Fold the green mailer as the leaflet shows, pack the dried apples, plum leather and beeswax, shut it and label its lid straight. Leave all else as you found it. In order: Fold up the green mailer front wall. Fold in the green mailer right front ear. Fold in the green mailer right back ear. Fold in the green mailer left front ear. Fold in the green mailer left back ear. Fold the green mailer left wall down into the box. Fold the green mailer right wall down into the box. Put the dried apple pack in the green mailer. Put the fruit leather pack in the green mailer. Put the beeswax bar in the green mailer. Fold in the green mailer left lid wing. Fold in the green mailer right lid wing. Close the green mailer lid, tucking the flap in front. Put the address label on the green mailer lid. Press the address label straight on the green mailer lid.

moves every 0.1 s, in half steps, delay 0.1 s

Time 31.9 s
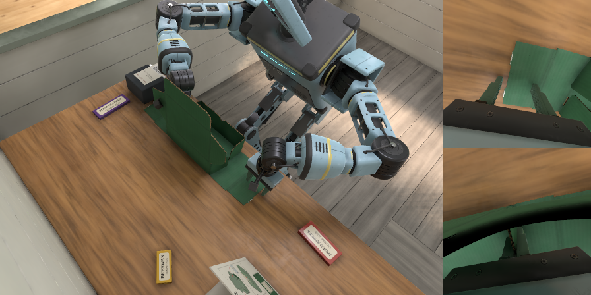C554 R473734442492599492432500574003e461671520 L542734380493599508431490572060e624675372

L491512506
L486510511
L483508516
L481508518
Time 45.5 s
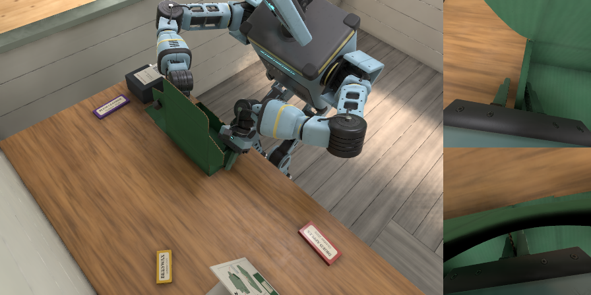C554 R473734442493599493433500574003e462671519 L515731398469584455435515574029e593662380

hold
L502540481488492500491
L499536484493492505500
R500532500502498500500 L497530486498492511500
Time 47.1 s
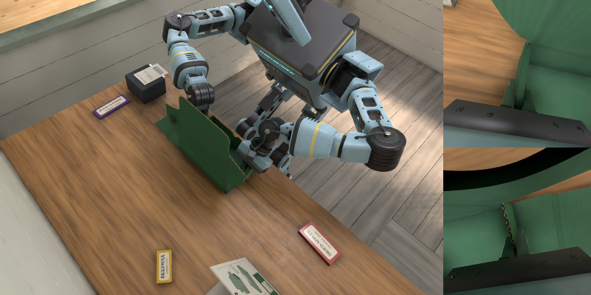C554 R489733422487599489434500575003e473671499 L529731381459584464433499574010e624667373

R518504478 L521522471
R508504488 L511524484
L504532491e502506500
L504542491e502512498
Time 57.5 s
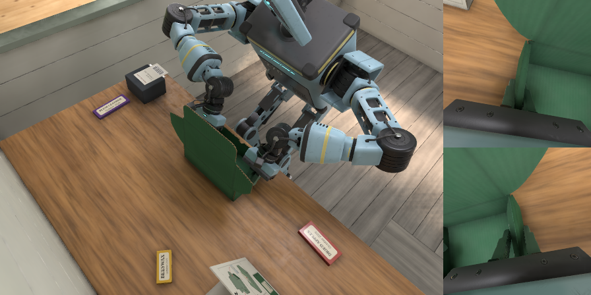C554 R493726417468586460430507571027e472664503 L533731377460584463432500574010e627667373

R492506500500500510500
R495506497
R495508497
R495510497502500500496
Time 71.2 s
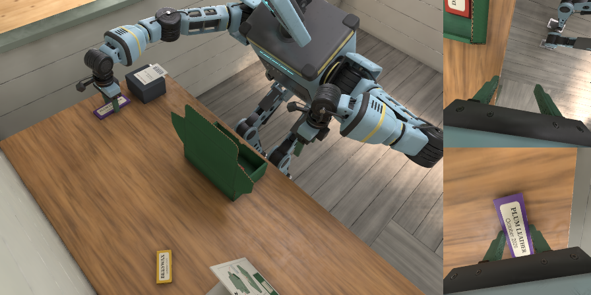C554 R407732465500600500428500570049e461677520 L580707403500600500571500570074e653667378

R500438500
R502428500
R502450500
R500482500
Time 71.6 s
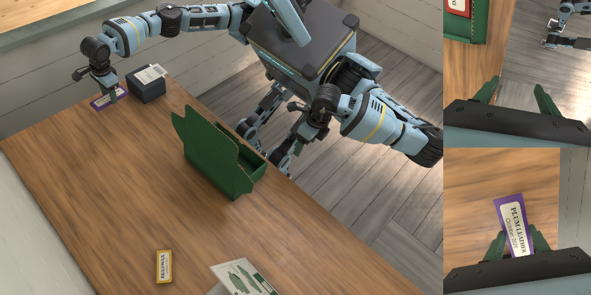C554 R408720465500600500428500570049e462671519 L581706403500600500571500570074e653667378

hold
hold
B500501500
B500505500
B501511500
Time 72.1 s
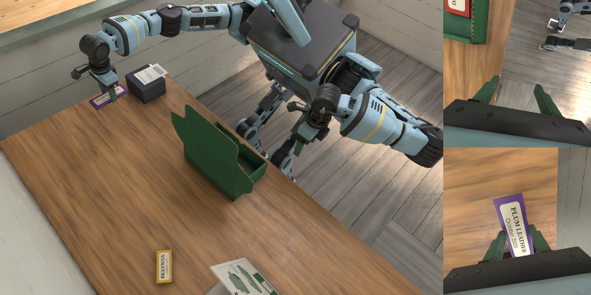C554 R408720464500600500428500570049e462671518 L581706402500600500571500570074e653667378

B503519500
B504526500
B504530500
B504531500
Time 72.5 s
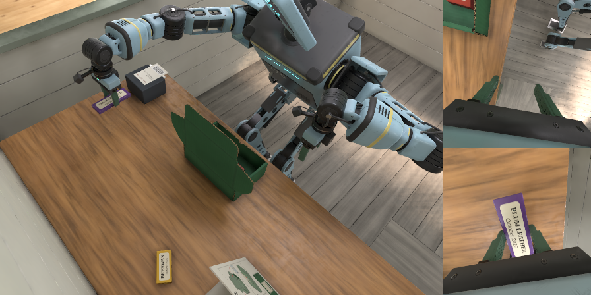C554 R413720457500600500428500570049e468671510 L586707395500600500571500570074e659667369

B504530500
B504525500
B503519500
B501512500
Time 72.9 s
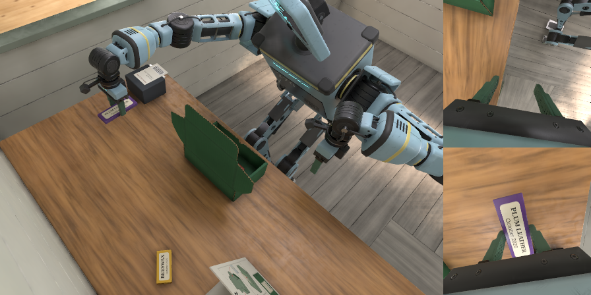C554 R420719446500600500428500570049e474671500 L593707384500600500571500570074e665667360

hold
hold
hold
hold
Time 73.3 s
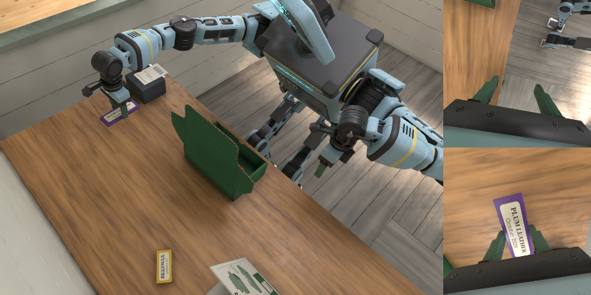C554 R421720445500600500428500570049e475671500 L594706383500600500571500570074e666667359

hold
hold
hold
R527490501500490500500
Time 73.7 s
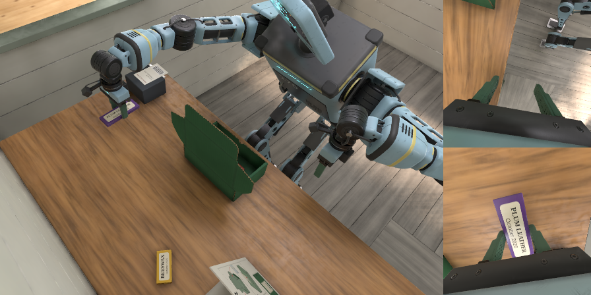C554 R421720445500600500428500570049e475671500 L594706383500600500571500570074e666667359

R555482499500478500500
R567476501500474500500
R580474500500472498500
R600466500500464498500
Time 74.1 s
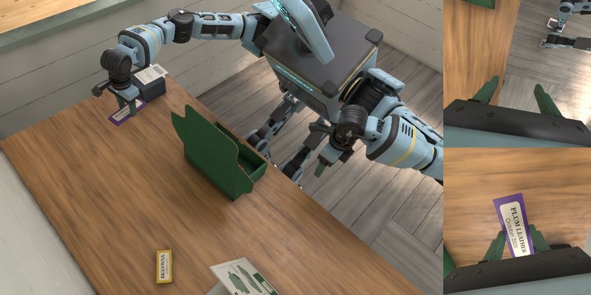C554 R432716445499600500419499558049e472668512 L594706383500600500571500570074e666667359

R613464502500458498500e497476545 Le502500500
R616466501500456498500
R620474498502454498500
R622484498502454500500
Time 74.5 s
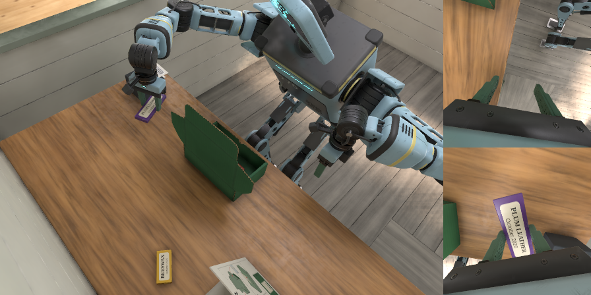C554 R456709445499600499405500530049e471664520 L594706383500600500571500570074e666667359

R618490491502454500500e503488495
R611494476500452498500e506486470
R601494453500452498500e511488443
R592496431502454498500e517494421
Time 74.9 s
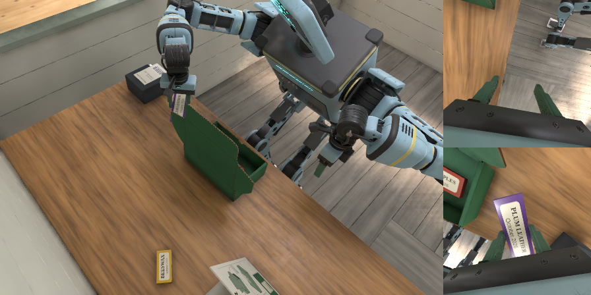C554 R478707443499600499400499500049e472662518 L594706383500600500571500570074e666666359

R583494416502454498500e526490407
R582492410500454500500
R582490408498454500500
R580492409498454500500
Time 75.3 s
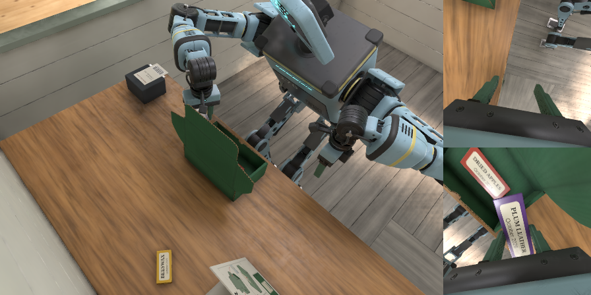C554 R497706426500600501406500466049e478660499 L594706383500600500571500570074e666666359

R577492407500454500500e562494400
R578492409500454500500e569494407
R561494429498464498500e557496429
R530498465e527500470
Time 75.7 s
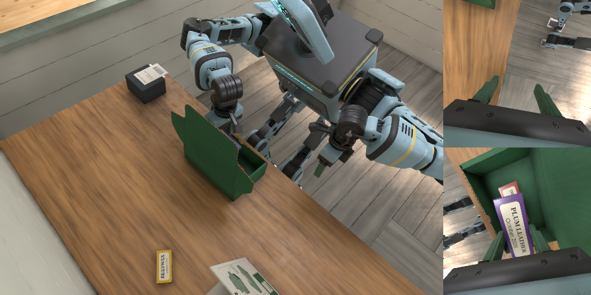C554 R516704404500600501426501433049e494660474 L594707383500600500571500570074e666666359

R503498493498496500500
R496500503
hold
hold
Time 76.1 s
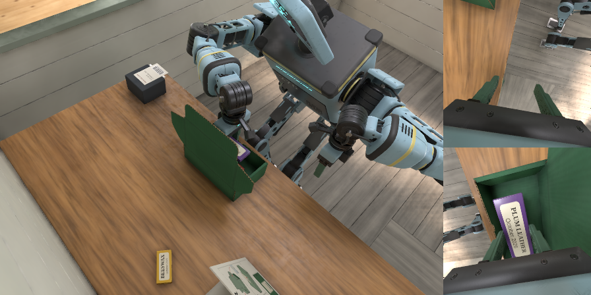C554 R517704401500600500429500430049e494660473 L594706383500600500571500570074e666667359

R500534500500502500500
R498570500
R498586500500502500500
R500582500e491538498
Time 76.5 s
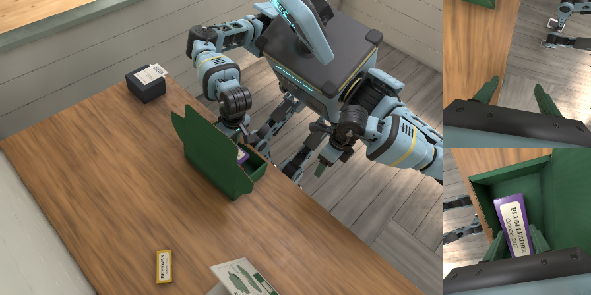C554 R517714401500600500428500430049e492667473 L594707383500600500571500570074e666667359

R500568500
R500552500
R500538500
R500524500500500500517
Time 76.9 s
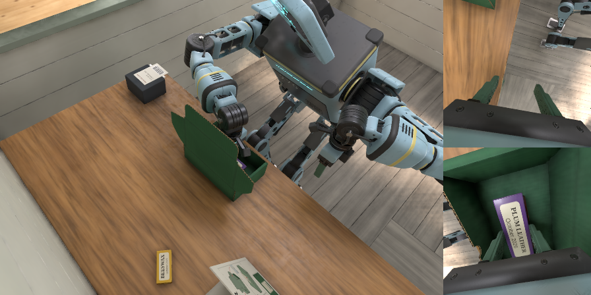C554 R517726401500600500428500431049e491671473 L594707383500600500571500570074e666666359

R500510500
hold
hold
hold
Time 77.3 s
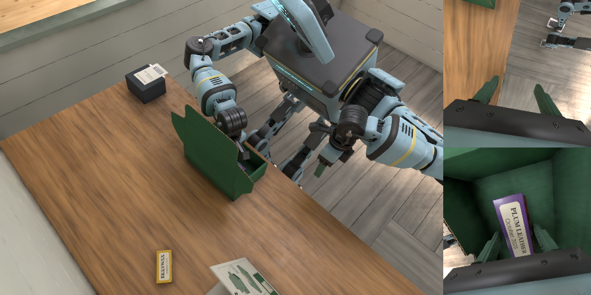C554 R517730401500600500428500431066e491673473 L594706383500600500571500570074e666666359

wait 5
R500466500 L493500463500502500500
R498432500 L485500424500504500500
R500414500e508452500 L484500407500506500500
R495416507e505452507 L484500409500506500500
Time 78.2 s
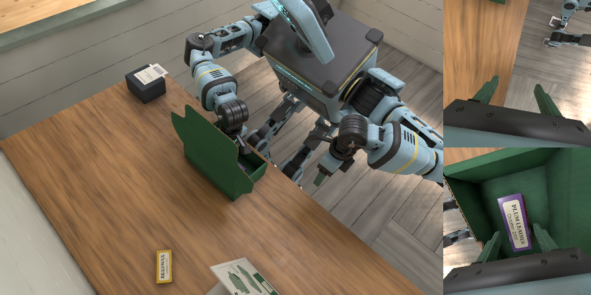C554 R517720401500600500428500431066e492670473 L592706373500600500573500569074e667668359

R469440541e475466540 L484500409500506500500
R438470580e443484581 L482500410498506500500
R424486601e433496601 L482500410498506500500
R427488602e441500604 L482500410498506500500
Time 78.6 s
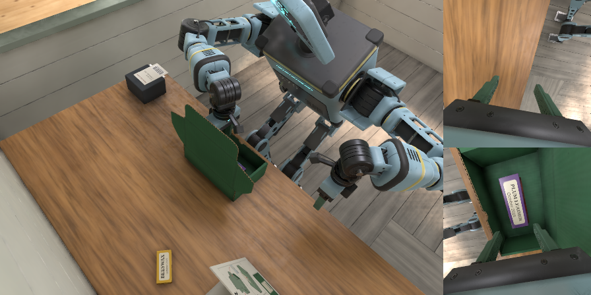C554 R507709415500600500428500431066e483662488 L588707351500600501576500565074e663669358

R428486600e450502606 L484500407498506500500
R433488593e462504595 L485500415498506498500
R455494560e478504564 L489500445
R484498522e494502520
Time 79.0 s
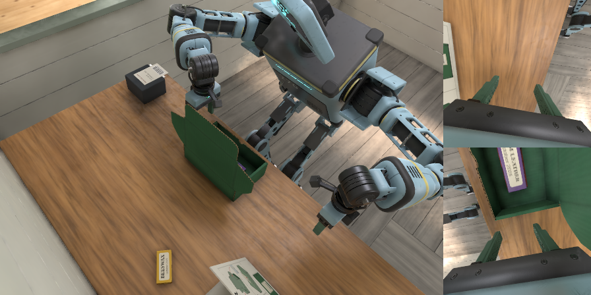C554 R494706433500600499428500431066e475663504 L585707335500600500578499562074e659668356

Re500500500
hold
hold
hold
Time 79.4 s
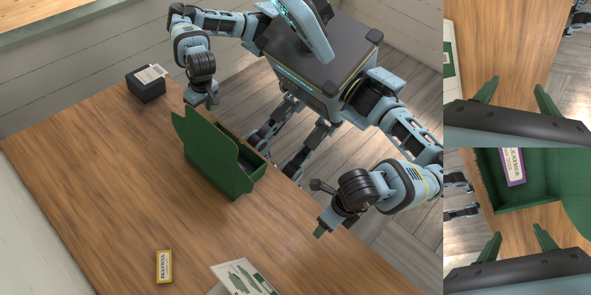C554 R494706434500600500428500431066e474663507 L585707334500600500579500562074e657668356

L498500500
R498502500
L498500500
hold
hold
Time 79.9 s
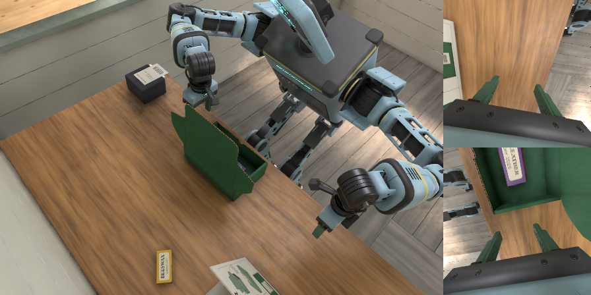C554 R493706434500600500428500431066e474663507 L584707334500600500579500562074e657668356

hold
B502501496
B509503485
R500500498 B518507470
B527510455
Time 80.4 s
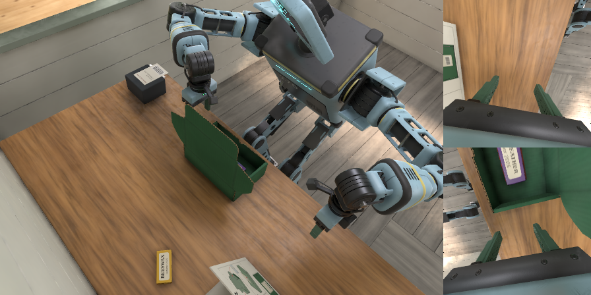C554 R492706435500600500427500432066e474663508 L581706334500600499580500561074e654668354

B534513443
B540514434
B542515429
B542514430
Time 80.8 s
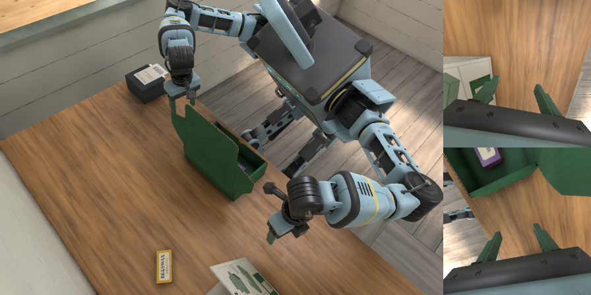C554 R473706443500600500415500447066e469663521 L542707327500600500590500544074e612668331

B540514434
B535512442
B527510453
B519507467
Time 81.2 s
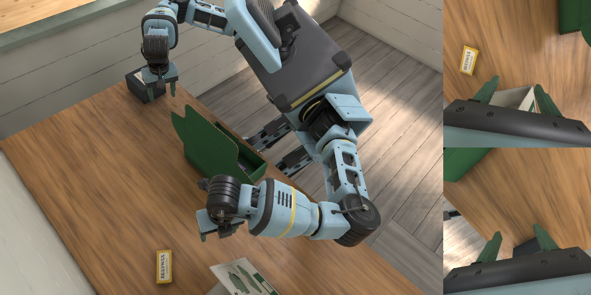C554 R458706454500600500407500462066e467663529 L505707328500600500596500528074e581668321

B510504483
hold
hold
hold
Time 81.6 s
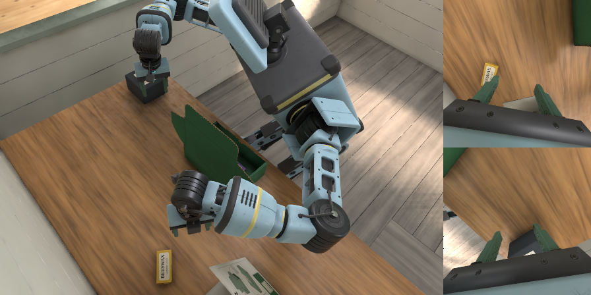C554 R453706459500600500405500468066e467663533 L492707330501600500598500522074e567668318

hold
hold
hold
hold
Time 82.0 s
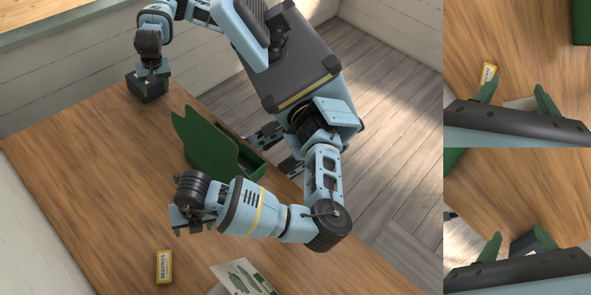C554 R453706459500600500405500468066e467663533 L493707330500600499597500522074e568668318

L475522478500504500500
L449546457500508500500
L439558449500510500500
L439556449500510500500
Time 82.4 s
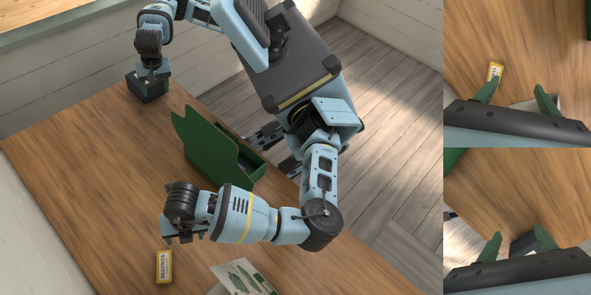C554 R453706459500600500405500468066e467663533 L484715323500600500598500518074e561670320

L441554449500510500500
L443552450500510502500e443512520
L463534469498506502500
hold
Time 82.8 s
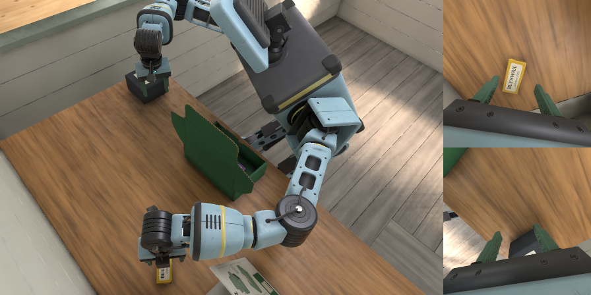C554 R453706459500600500405500468066e467663533 L474724314500600501599499512074e552672323

hold
hold
hold
hold
hold
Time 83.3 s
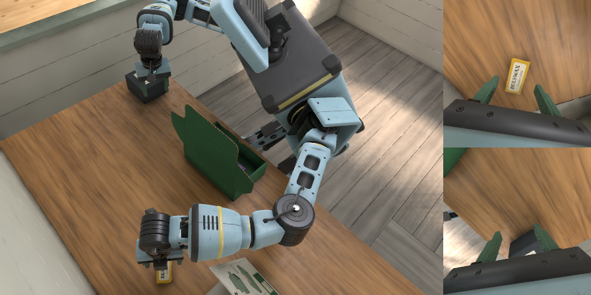C554 R453706459500600500405500468066e467663533 L473725314500600500599500511074e550672323

L500500498
hold
hold
hold
L500524500500502500500
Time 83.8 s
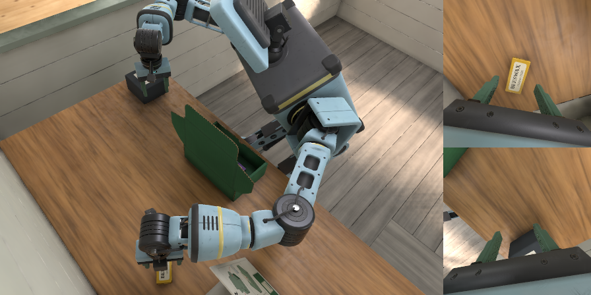C554 R453706459500600500405500468066e467663533 L473725313500600500599500511074e550672323

L498546498500502500490
L498550498
L498538500
L500522500
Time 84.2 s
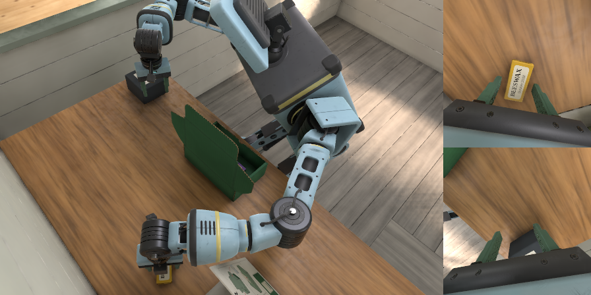C554 R453706459500600500405500468066e467663533 L473733313500600500599500510064e550676323

hold
hold
L502500500500502500460
L500500500500502500460
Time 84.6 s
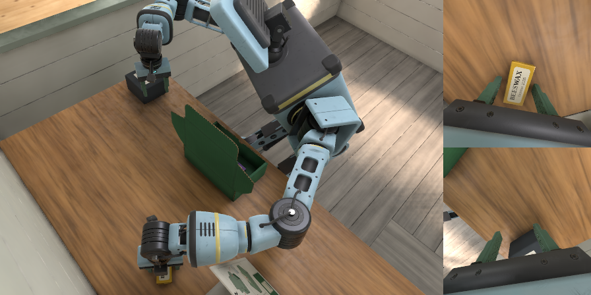C554 R453706459500600500405500468066e467663533 L473735313500600500599500510062e550677323

L500500500500500500460
L500500502500500500460
L500496502500500500490
L500482500500500500490
